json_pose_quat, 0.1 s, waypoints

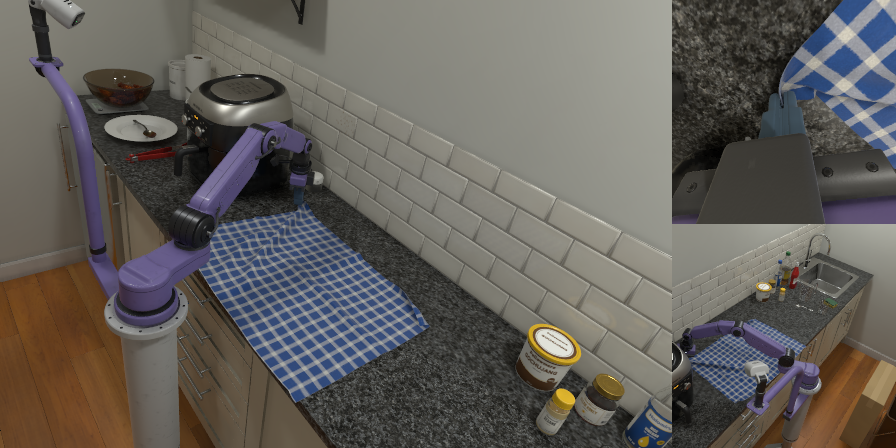R 613 300 28, 13 8 -99, -70 -70 -15, 2. Camera -245 -765 809, 60 60 -53, 77 -62 16
{"arm": {"position": [0.613, 0.300, 0.028], "rotation": [0.061, -0.921, 0.382, -0.047], "gripper": 0.002}}

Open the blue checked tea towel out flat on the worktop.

{"arm": {"position": [0.614, 0.300, 0.028], "gripper": 0.000}}
